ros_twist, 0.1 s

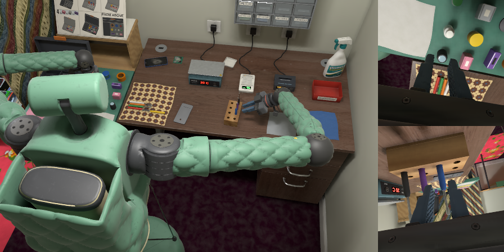R 667 -498 261, -1 81 -58, -100 -1 0, 23. L 624 288 334, 0 0 -100, 100 0 0, 23. Base. Camera -483 -491 1673, 57 15 -81, 19 -98 -5

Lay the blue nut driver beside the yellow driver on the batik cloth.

right_twist: {linear: {x: -0.002, y: 0.031, z: -0.035}, angular: {x: 0.00, y: 0.00, z: 0.00}}
right_gripper: {position: 0.023}
left_twist: {linear: {x: 0.000, y: 0.000, z: 0.000}, angular: {x: 0.00, y: 0.00, z: 0.00}}
left_gripper: {position: 0.023}
cmd_vel: {linear: {x: 0.000, y: 0.000}, angular: {z: 0.00}}
